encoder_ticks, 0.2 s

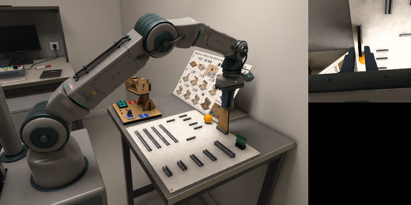R joints 9 49 18 61 -15 72 96, 711 0 1001, 0 0 -100, -100 -3 0, 18. Torso joints 527. Base. Camera 123 -554 1370, 38 82 -43, 90 -43 -1
2151,2606,2258,2744,1881,2864,3144,18,527,0,0,2048

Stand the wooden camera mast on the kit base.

2151,2615,2253,2761,1880,2837,3146,18,527,0,0,2048
